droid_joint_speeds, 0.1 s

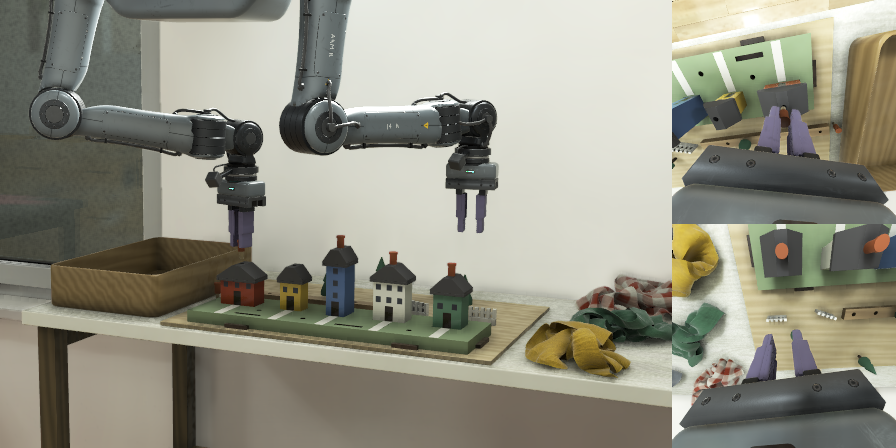R joints -12 -7 32 110 3 -96 -42, 301 -421 208, 0 0 -100, -12 99 0, 25. L joints -11 16 -60 106 30 -87 11, 196 24 160, 0 0 -100, 35 94 0, 15. Torso joints 704. Base. Camera -1725 -988 517, 91 38 -15, 39 -92 1

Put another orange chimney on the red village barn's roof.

[0.00, 0.00, 0.00, 0.00, 0.00, 0.00, 0.00, 0.73, 0.00, -0.01, -0.01, -0.09, -0.01, 0.10, 0.01, 1.00, 0.000, 0.000, 0.000, 0.00]
